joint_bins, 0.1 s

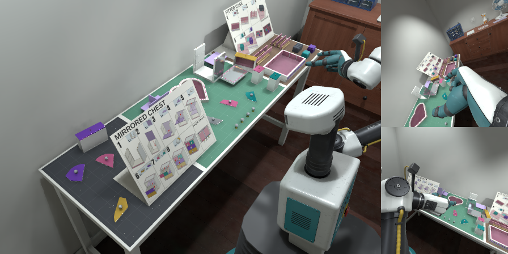R joints 84 130 129 -85 96 -51, 232 -382 408, 91 -4 -40, -7 -100 -7, 57, tips 15 -2 124, 16 95 125, 6 43 74, -10 40 66, -22 39 60. Torso joints 195. Base. Camera 29 655 997, 41 -58 -70, -80 -60 3

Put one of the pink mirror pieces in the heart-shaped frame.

116 121 129 122 124 130 109 128 131 128 128 125 128 128 128 128 128 128 128 128 128 128 128 128 128 128
